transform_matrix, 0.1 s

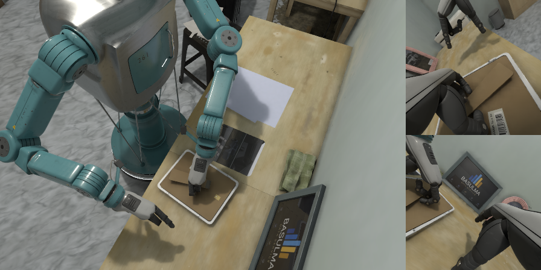R 452 -398 76, 29 4 -96, 95 12 29, 72, tips 15 -12 123, 16 106 124, 6 44 75. L 478 -221 11, 0 0 -100, -33 94 0, 26, tips 16 -18 106, 16 -75 108, 6 -43 75. Camera 683 -482 942, -27 40 -88, 83 56 -1
right matrix: -0.123 0.950 0.288 0.452 0.992 0.117 0.039 -0.398 0.003 0.291 -0.957 0.076; gripper: 0.072; thumb: 0.015 -0.012 0.123; index: 0.016 0.106 0.124; middle: 0.006 0.044 0.075
left matrix: -0.943 -0.333 0.000 0.478 -0.333 0.943 0.000 -0.221 0.000 0.000 -1.000 0.011; gripper: 0.026; thumb: 0.016 -0.018 0.106; index: 0.016 -0.075 0.108; middle: 0.006 -0.043 0.075

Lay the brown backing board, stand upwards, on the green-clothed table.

right matrix: -0.123 0.950 0.288 0.452 0.992 0.117 0.039 -0.398 0.003 0.291 -0.957 0.075; middle: 0.006 0.043 0.074
left matrix: -0.943 -0.334 0.000 0.478 -0.334 0.943 0.000 -0.220 0.000 0.000 -1.000 0.011; gripper: 0.020; thumb: 0.017 -0.022 0.106; index: 0.017 -0.070 0.108; middle: 0.006 -0.044 0.074
